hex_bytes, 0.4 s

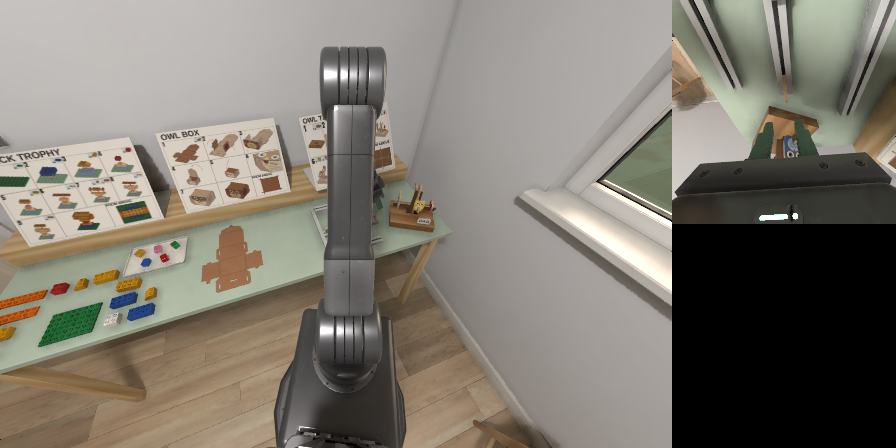R 165 592 664, 39 91 12, -29 0 96, 30. Base. Camera 711, 0 73 68, 100 0 0

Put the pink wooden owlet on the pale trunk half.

90384491A7DE7F77A2BAE800800800
